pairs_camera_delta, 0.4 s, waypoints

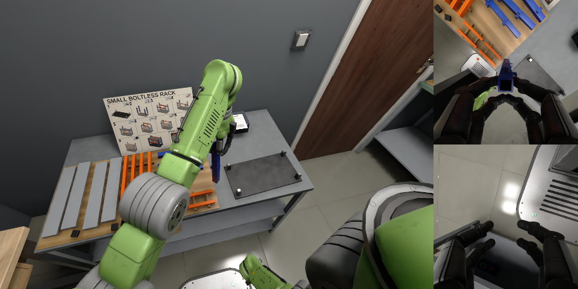R 186 631 921, 20 59 78, -83 52 -18, 40, tips 18 -28 147, 18 28 147, -18 28 147, -18 -28 147. L 11 13 632, -1 66 75, 54 -63 56, 13, tips 18 14 145, 18 -15 145, -18 -5 146, -18 5 146. Base. Head -13 51. Camera 1629, 0 -63 -77

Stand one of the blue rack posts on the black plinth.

R: position x=+0 y=+0 z=+0 grip=+1 thumb thumb_x=+0 thumb_y=+0 thumb_z=+1 index index_x=+0 index_y=+0 index_z=+0 middle middle_x=+0 middle_y=+0 middle_z=+0 ring ring_x=+0 ring_y=+0 ring_z=+0 | L: position x=+70 y=+17 z=-25 rotation rx=-0.6 ry=+21.2 rz=+22.4 grip=-13 thumb thumb_x=+0 thumb_y=-20 thumb_z=-10 index index_x=+0 index_y=+30 index_z=-17 middle middle_x=+0 middle_y=+35 middle_z=-24 ring ring_x=+0 ring_y=-35 ring_z=-24 | base forward=+0 left=+0 turn_left=+0.0
